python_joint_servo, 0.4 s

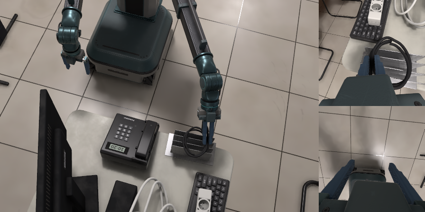R joints -14 130 133 0 -90 14, 695 -9 792, 0 0 -100, 0 -100 0, 80. L joints 29 173 205 9 -49 -14, 882 597 851, 63 21 -75, 32 -95 0, 11. Torso joints 542. Camera 1401 477 2114, -43 -7 -90, -27 96 6
right.servo_j([-0.244, 0.130, 0.133, 0.000, -1.570, 0.245])
right.gripper.move(0.080)
left.servo_j([0.504, 0.173, 0.205, 0.156, -0.859, -0.236])
left.gripper.move(0.011)
torso.move(0.542)

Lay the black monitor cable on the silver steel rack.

left.servo_j([0.504, 0.173, 0.205, 0.154, -0.861, -0.233])
left.gripper.move(0.046)
